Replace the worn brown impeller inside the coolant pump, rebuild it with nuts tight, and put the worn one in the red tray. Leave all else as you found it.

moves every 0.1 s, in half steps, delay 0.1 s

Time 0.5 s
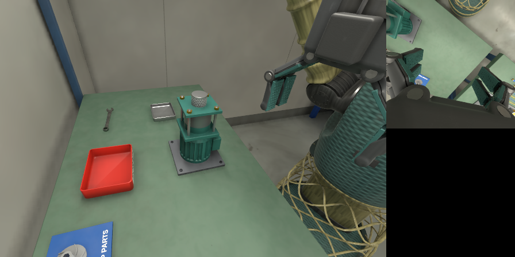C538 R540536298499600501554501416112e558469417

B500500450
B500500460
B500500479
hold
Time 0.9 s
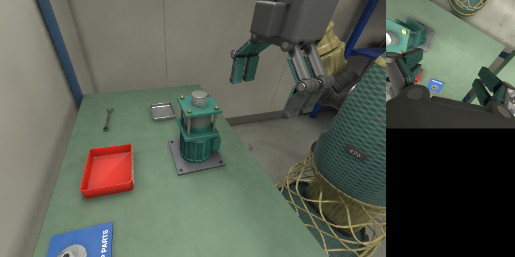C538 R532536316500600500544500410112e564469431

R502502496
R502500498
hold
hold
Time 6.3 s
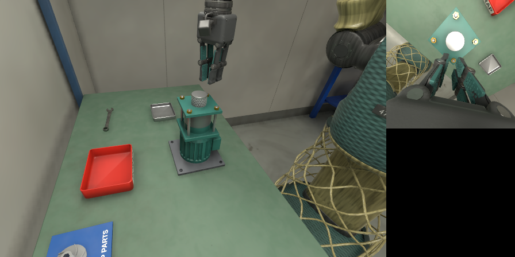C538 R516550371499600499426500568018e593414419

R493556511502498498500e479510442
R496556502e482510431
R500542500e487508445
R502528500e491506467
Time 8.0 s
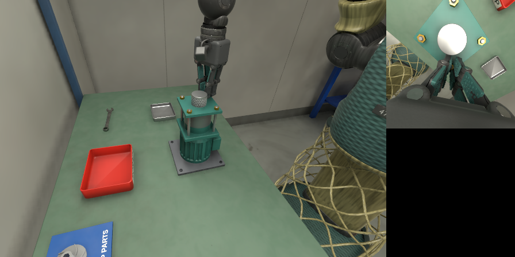C538 R515564373499600500426500567008e589416404

R500504500500402498500e463512587
R502504500498380498500e455520614
R502502500498380498500e454528616
R502502500498378500500
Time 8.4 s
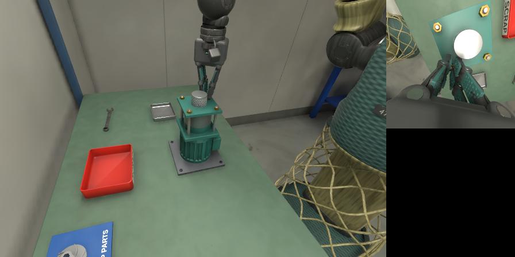C538 R514564373500600501400500505008e581420423

R502500500498378500500e452542616
R502500500498378498500
R502498500498378498500e451558611
R502498500498378498500
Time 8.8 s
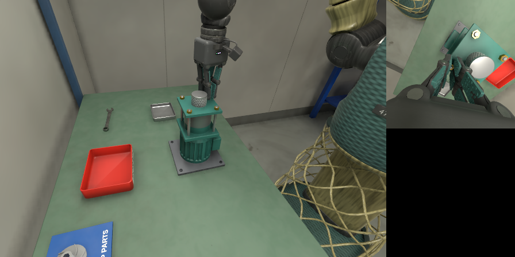C538 R515564373500600501433501425008e572429445

R502496500498386500500e458564594
R500496500498430500500
hold
R502496500500496500500
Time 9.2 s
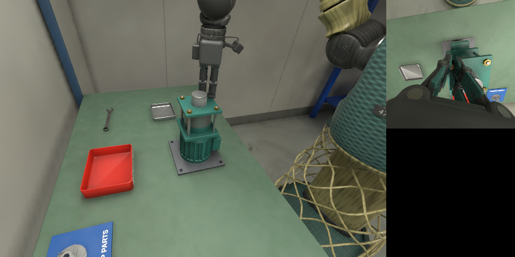C538 R515564373500600500492500400008e566438458

hold
hold
R502496500500452500500
R502496500500402500500e469556559
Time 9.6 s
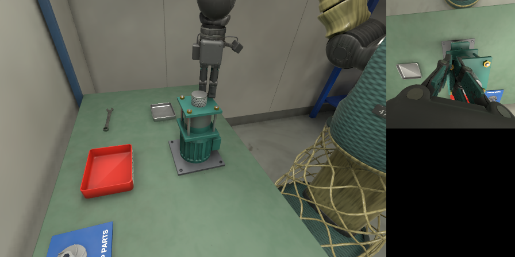C538 R515564373500600500497500400008e565439460

R500496500498384500500
R500496500498386500500e465566561
R500496500500384500500
R500498500500386500500e472560545
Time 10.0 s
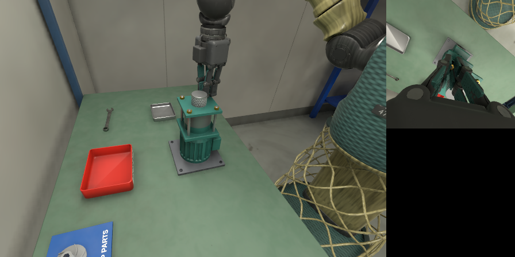C538 R515564373500600501573500432008e558453472

R500498500498388500500
R500498500498390500500e479554536
R500498500498392500500
R500498500500390500500e482546526
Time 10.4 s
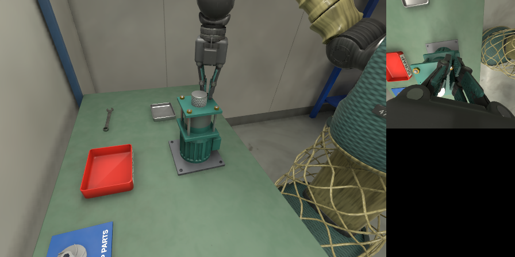C538 R515564373500600500600500508008e553464479

R500498500500412500500
R500498500498454500500
hold
hold
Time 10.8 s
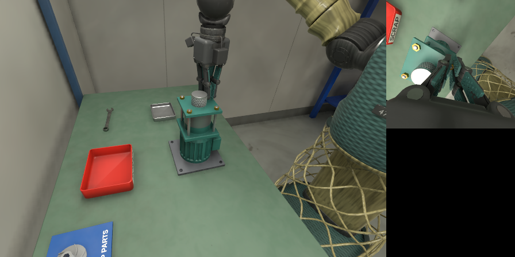C538 R515564373500600500583500556008e551469482

R500498500500456500500
R500498500502412500500e487526509
R500498500500396502500
R500498500500394500500
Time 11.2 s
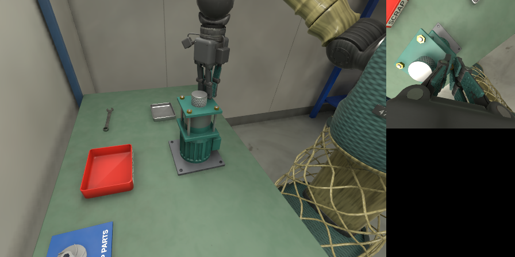C538 R515564373501600501553499585008e549473483

R500498500500392500500e489532511
R500498500500392500500
R500498500498394500500
R500498500498394500500e491528511
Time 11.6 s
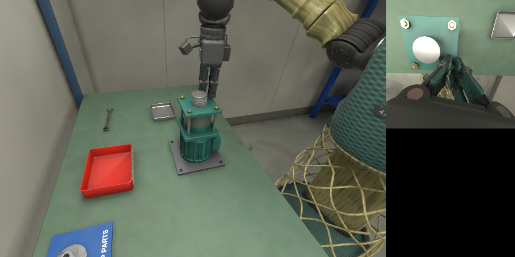C538 R515564373500600501476499597008e547479485

R500498500500392500500
R500498500500392500500
R500498500500400500500e493524507
R500498500500438500500
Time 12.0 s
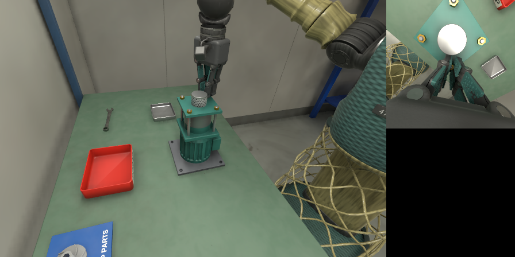C538 R515564373500600501414500551008e545484487

R500498500500478500500
hold
hold
R500498500500500500510
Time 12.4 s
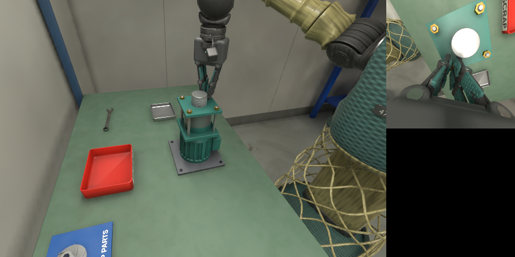C538 R515564373500600501406500534008e545485487

R500498500500500500508
hold
hold
R502500498500508500500
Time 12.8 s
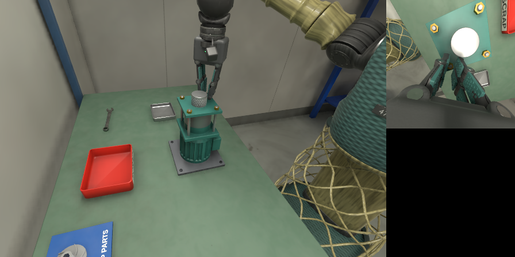C538 R514563373500600501406500534016e545485487

R502500498500546500500
R502500500500584500500
R502498500500604502500e507478493
R502498498502608502500
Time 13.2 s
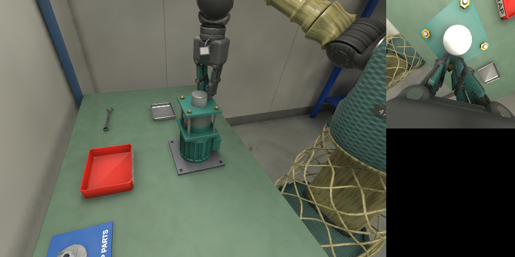C538 R515564373500600500428500569016e546482487

R502500498500608500500e507476491
R500498498500606500500
R500498500500606500500e509476491
R502498500500606500500
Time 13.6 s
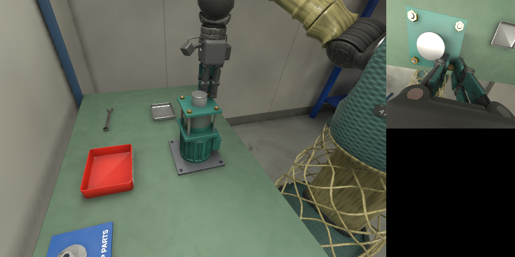C538 R515563373500600501500499600016e548476484

R502500500500606500500e511470489
R500498498502606500500
R500498498502608500500e510466481
R500498498500608502500
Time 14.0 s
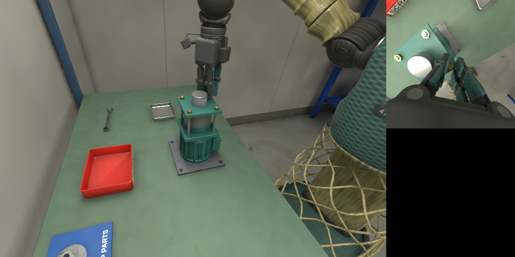C538 R515563373500600501571499570016e550469481

R502500500500608500500e517464485
R502498500500606500500
R500498498500608500500e518456476
R502498498502608500500e518456472
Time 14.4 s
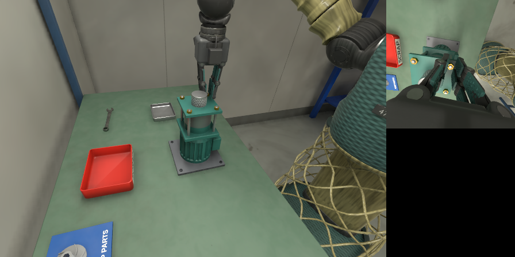C538 R515563373500600500600500498016e554460477

R502500500502612500500
R500500500500612500500e527446462
R500498498500612502500e527446460
R502498500500612500500
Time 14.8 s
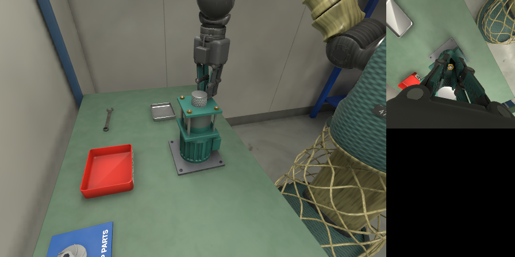C538 R515563373500600500566500425016e560449469

R502498500500612500500e533440445
R500498498502612500500e535440439
R500500498502612500500
R500500500500612500500e540440424
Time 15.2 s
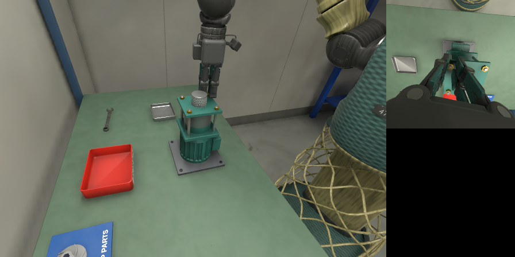C538 R515563373500600501488501401016e567436455

R502498500500612502500e540444424
R502498500502612500500
R500500500502612500500e542452408
R500500498500612500500
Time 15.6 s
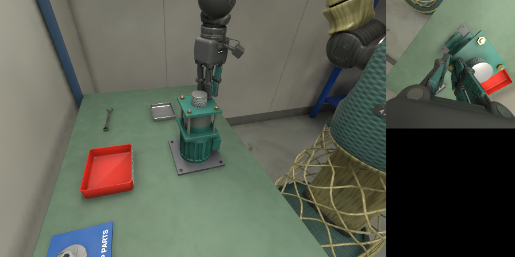C538 R515563373500600501418501443016e576424437

R502500500500610500500e540464406
R500498500500612500500e540468404
R500500498502594502500e533478419
R500500498502550502500
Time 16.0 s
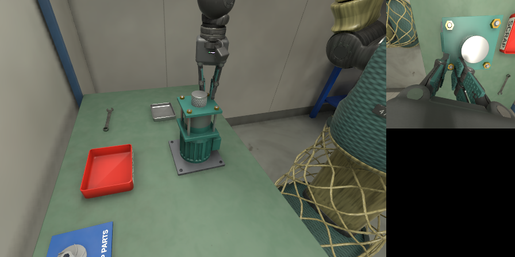C538 R515563373500600500402500522016e584418418

R502500500500514500500
hold
hold
hold
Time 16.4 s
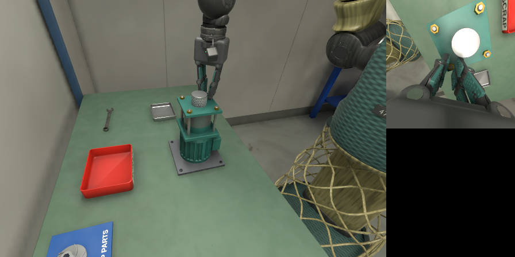C538 R515563373500600500406500535016e585418417

R500498500500500500484
hold
R500500500
hold
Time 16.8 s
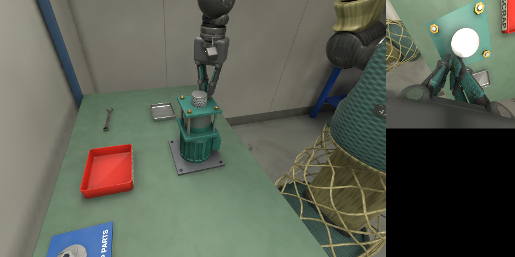C538 R514563373500600500406500535008e584418417

R502500500500496500500
R502500500500462500500
R502500500500418500500
R502500500500394500500e462528592
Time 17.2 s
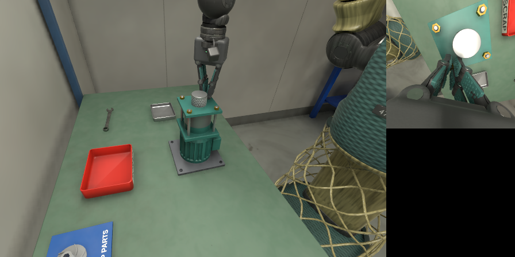C538 R515563373500600501401499516008e582419423

R502498500500388498500
R502498500498386498500e453546606
R502498498498386498500e451552607
R502498498498388498500
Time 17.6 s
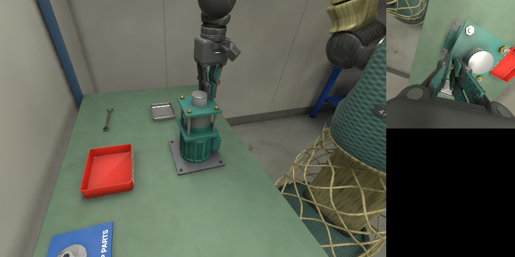C538 R515563373499600501422500438008e573427443

R502498498498388498500e456562592
R502498498498388498500
R502498500498388498500e459568580
R502498500498388498500
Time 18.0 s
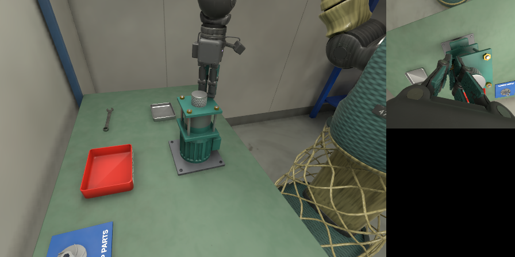C538 R515563373500600501494501400008e564440460

R502498500498388498500e463566563
R502498498500388500500e467564555
R502498498500388500500
R502498498498388498500e473558542
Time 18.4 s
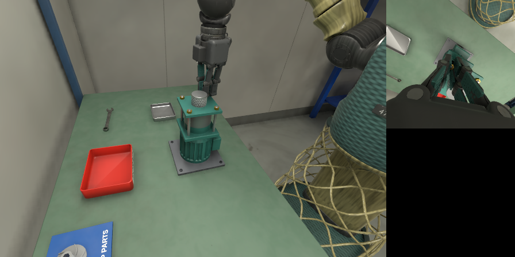C538 R515563373500600501571501429008e558453472

R502498500498388498500
R502498500498390500500e479552534
R502498500500392500500
R502498498500394500500e482544526
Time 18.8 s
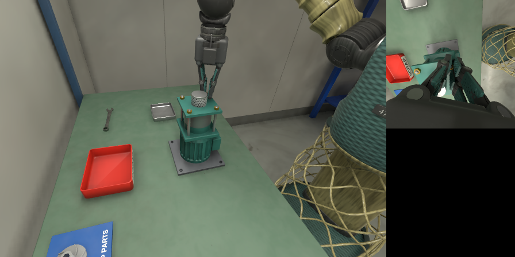C538 R515563373500600501600500504008e553464479

R502498498500394498500
R500498498500392498500e484540519
R500498500498392500500
R500498500498394500500
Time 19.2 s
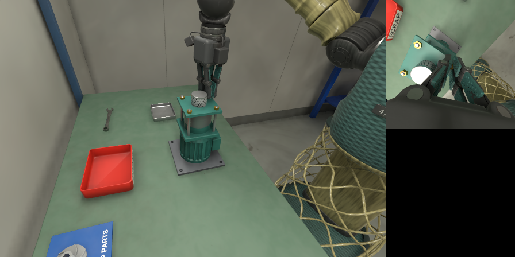C538 R515563373500600501567499574008e549472483

R500498500500394500500e489532513
R500498498500394500500
R500498498500394500500
R500498498500392500500e489530511
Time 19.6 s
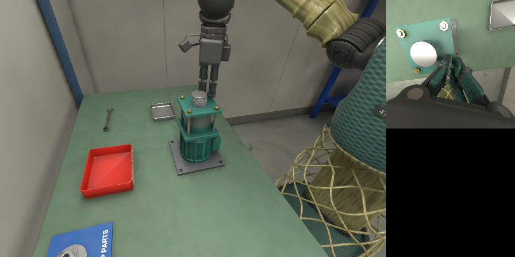C538 R515563373500600501494499600008e547478485

R500498500500392500500
R500498500498394498500
R500498500500394498500e493524507
R500498498500402500500
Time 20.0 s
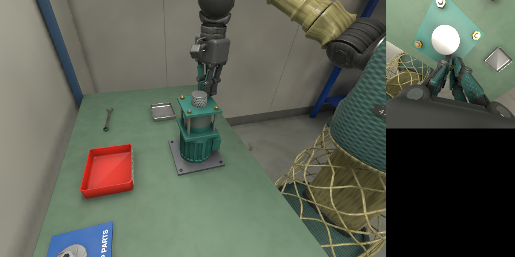C538 R515563373500600500424500565008e545484487

R500498498500440500500
hold
hold
R500498500500500500510
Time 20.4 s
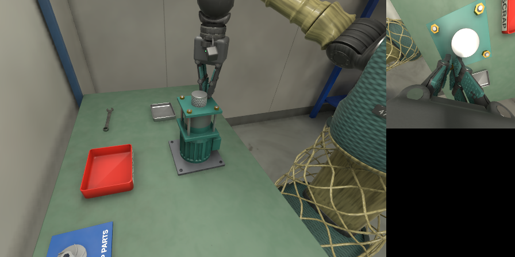C538 R515563373500600501406500534008e545486487

R500498500500500500508
hold
R502500498
hold
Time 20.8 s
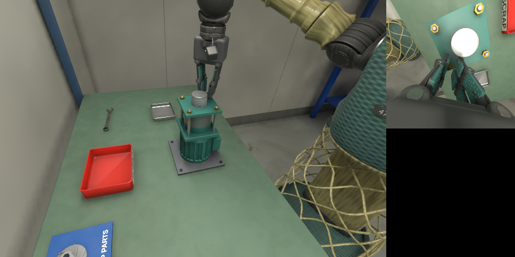C538 R515563373500600501406500534016e545485487

R502500498500528502500
R502500500500572502500e504488498
R502498500500598500500
R502498500500606500500
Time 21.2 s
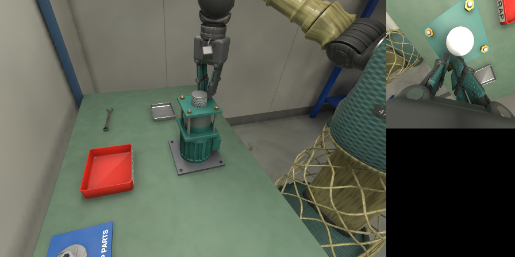C538 R515563373500600501423499564016e546483487

R500498498500606500500e507478493
R500500498500608500500
R500500500500608500500
R502498500500608500500e509476489
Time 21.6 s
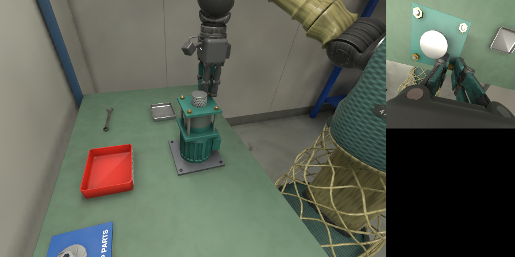C538 R515563373500600500492500600016e548477485

R502498500502606500500
R500500500502606500500
R500498498500608502500e513466487
R502498498500608502500
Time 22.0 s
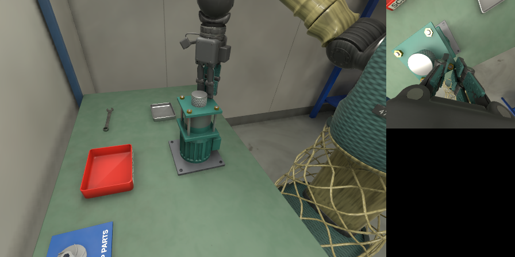C538 R515563373500600501566499576016e550471482

R502500500500606500500e513466485
R500500500500606500500
R500500500500608500500e516462477
R502498498502610500500
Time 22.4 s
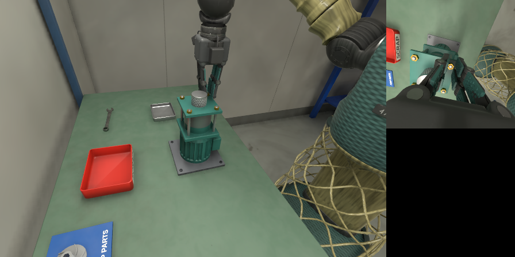C538 R514563373500600500600500506016e553462478

R502498498502610500500e520454470
R500498498500610500500
R500500500500612500500e525448464
R502498500500612500500e529442457
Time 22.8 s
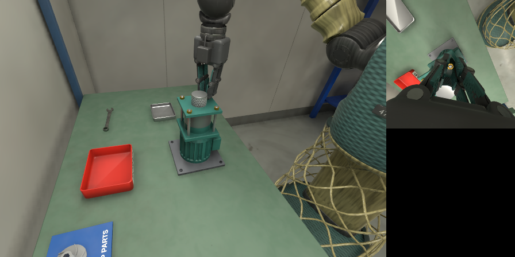C538 R515563373500600500572500430016e558452471

R502498498500612502500e530442451
R502498498502612502500
R500498500502612500500e535440437
R500498500500612500500
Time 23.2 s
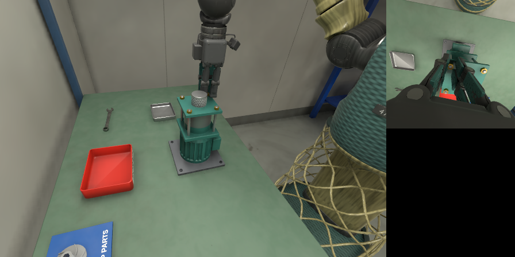C538 R515563373500600501496501400016e565439459

R500500500500612500500e538444429
R502500498500612500500
R502500498500612500500e541448414
R500498500502612502500e543452412
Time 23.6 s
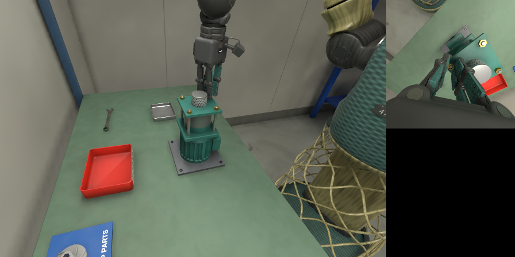C538 R515563373500600500423501436016e574427442

R500498500502612500500
R502500500500612500500e540464404
R500500498500606500500
R500500500500570502500
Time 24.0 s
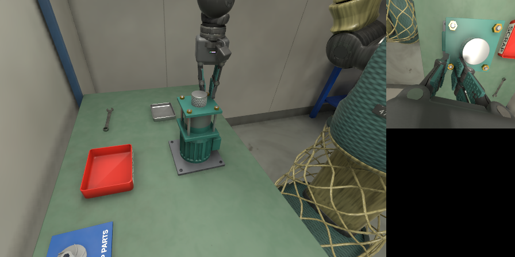C538 R515563373500600500401500514016e583419422

hold
R500500500500504500500
hold
R502498500500498500484
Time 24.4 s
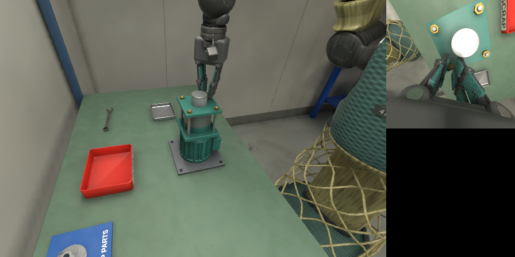C538 R514563373500600500406500535016e584418418

Re499502508
hold
hold
R502500498500494500500
